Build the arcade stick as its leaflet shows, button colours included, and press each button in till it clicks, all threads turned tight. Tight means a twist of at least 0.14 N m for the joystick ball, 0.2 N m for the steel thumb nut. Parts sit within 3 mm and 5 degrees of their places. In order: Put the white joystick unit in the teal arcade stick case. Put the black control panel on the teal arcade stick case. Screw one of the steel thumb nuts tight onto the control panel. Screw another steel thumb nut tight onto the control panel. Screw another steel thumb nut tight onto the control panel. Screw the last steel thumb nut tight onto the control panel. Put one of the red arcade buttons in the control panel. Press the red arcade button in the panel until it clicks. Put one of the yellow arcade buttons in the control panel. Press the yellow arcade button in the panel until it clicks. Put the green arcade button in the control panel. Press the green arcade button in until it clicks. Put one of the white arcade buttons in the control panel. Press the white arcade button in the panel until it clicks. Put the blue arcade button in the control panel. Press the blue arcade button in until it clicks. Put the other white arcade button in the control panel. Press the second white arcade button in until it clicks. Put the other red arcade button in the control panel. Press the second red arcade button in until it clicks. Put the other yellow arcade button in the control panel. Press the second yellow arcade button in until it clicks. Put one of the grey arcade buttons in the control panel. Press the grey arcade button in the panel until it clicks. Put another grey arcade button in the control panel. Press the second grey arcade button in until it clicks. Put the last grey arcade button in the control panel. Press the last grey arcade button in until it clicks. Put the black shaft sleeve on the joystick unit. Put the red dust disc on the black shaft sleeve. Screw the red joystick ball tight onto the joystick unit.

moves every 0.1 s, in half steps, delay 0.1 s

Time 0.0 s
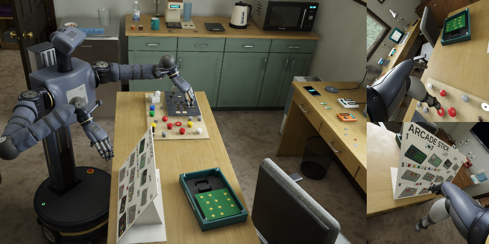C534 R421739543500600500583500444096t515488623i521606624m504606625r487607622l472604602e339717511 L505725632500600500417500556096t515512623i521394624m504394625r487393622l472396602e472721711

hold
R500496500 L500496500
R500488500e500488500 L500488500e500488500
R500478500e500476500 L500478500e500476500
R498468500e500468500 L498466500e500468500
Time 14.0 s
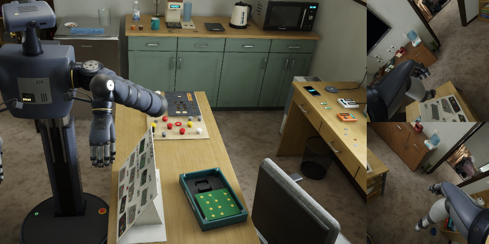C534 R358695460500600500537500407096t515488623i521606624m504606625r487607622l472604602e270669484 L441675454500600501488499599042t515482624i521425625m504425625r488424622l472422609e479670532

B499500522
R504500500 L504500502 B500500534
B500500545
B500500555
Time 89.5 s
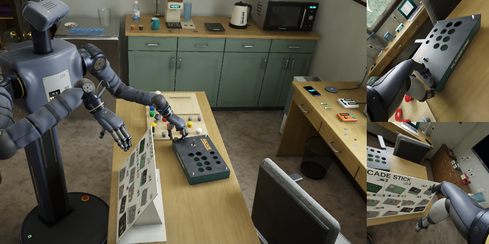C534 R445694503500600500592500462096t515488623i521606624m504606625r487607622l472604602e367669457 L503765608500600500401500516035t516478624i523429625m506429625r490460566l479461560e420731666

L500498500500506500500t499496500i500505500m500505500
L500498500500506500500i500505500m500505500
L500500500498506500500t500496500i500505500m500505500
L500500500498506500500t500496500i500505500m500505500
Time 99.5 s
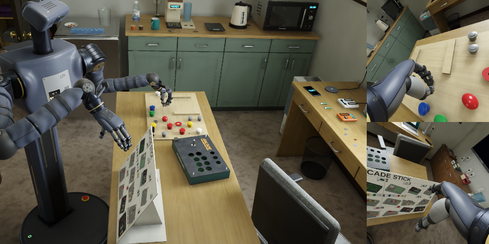C534 R445694503500600500592500462096t515488623i521606624m504606625r487607622l472604602e367669457 L487764692500600500432500427016t515472624i524440625m506443625r490460559l479460554e390730670

L567490418500526500500t501485496m500505498r500499498
L565492418498524500500t502485496i498509497l500499498
L565492416498524500500t502483495i498510497m500506497r499499499
L567492416500524500500l500499499e566496494
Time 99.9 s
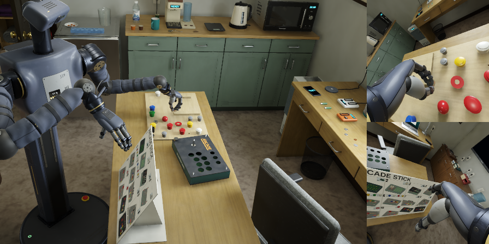C534 R445694503500600500592500462096t515488623i521606624m504606625r487607622l472604602e367669457 L501762674500600500420500441015t514472624i524440625m506443625r490459557l478459552e403731671

L567492418500524500500r499499499e569494492
L567494418498524500500r500499499e569496486
L565494418498524498500e569496480
L565492418500522498500e570492476
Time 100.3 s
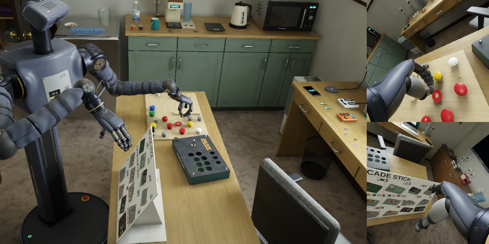C534 R445694503500600500592500462096t515488623i521606624m504606625r487607622l472604602e367669457 L515760657499600500410499456015t514471624i524440626m506443624r490458556l478458551e418730668

L565492418500524500500
L567492416498524500500
L565494418498526498500
L563496422498526498500
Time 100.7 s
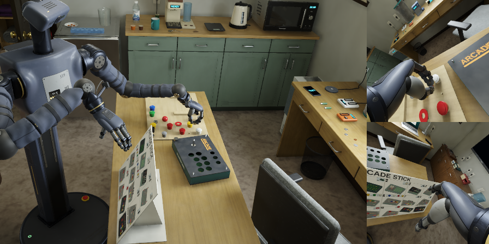C534 R445694503500600500592500462096t515488623i521606624m504606625r487607622l472604602e367669457 L530759639499600500404499472015t514471624i524440626m506443624r490457556l478458551e433728662

L556500429500524500500
L543504447500516498500
L528508464
L513508481
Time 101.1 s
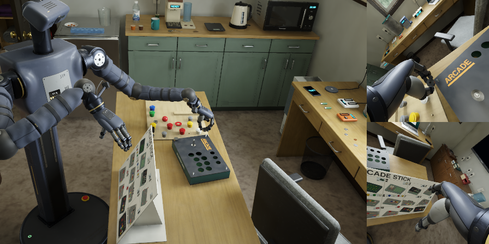C534 R445694503500600500592500462096t515488623i521606624m504606625r487607622l472604602e367669457 L542759624500600501401500488015t514471624i524440626m506443624r490457556l478458551e445725654

hold
hold
hold
L498504500
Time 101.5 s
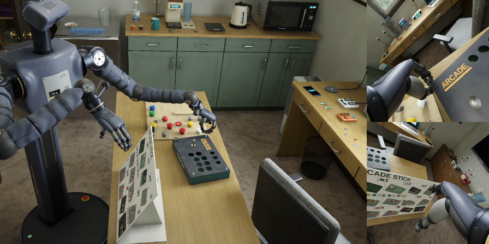C534 R445694503500600500592500462096t515488623i521606624m504606625r487607622l472604602e367669457 L543760622500600500401500488015t514471624i524440626m506443624r490457556l478458551e446725652

L498510502
L498512502
L498512502t503483495i498511496m500505498
L500512500
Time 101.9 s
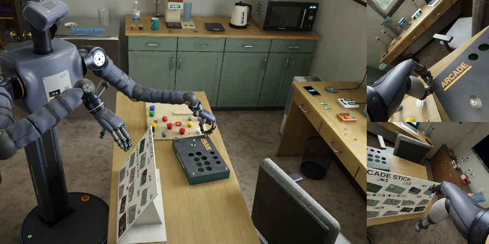C534 R445694503500600500592500462096t515488623i521606624m504606625r487607622l472604602e367669457 L543762622500600500401500488015t514471624i524440626m506443624r490457556l478458551e446726652

L500512500
L500510500
L498510500
hold
